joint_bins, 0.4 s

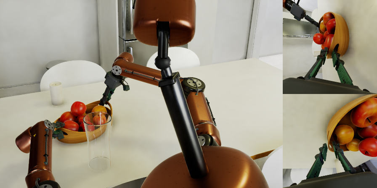R joints 79 94 -46 77 93 -74 14, 777 -652 818, 45 -2 -89, 12 99 4, 24. L joints 107 13 -57 49 114 -38 39, 840 -341 817, 15 -93 -34, 11 36 -93, 21. Torso joints 95. Camera 5 773 1618, 34 -84 -43, -93 -37 0

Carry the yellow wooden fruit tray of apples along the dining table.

136 130 133 127 130 117 124 44 124 149 121 158 126 134 144 39 128
